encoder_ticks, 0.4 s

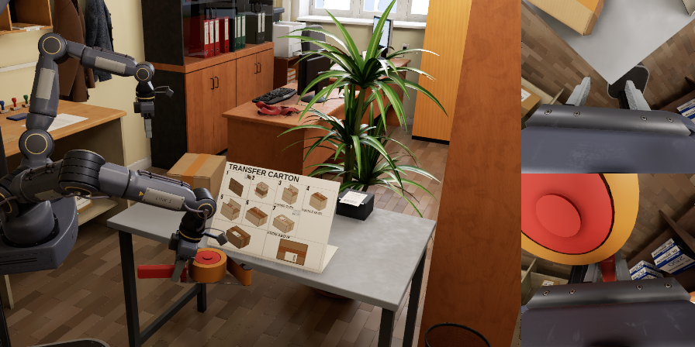R joints 45 51 40 75 -50 85 13, 455 -403 128, -34 5 -94, -13 -99 0, 22. L joints 6 14 10 94 -23 75 10, 441 266 332, 0 0 -100, -1 -100 0, 60. Torso joints 561. Base. Camera 342 -1663 932, 25 89 -37, 96 -26 2
2559,2633,2499,2906,1474,3016,2200,22,2114,2211,2161,3113,1782,2901,2164,60,561,0,0,2048

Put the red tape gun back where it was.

2561,2629,2502,2910,1475,3011,2200,0,2114,2211,2161,3113,1782,2901,2163,60,561,73,-111,2163
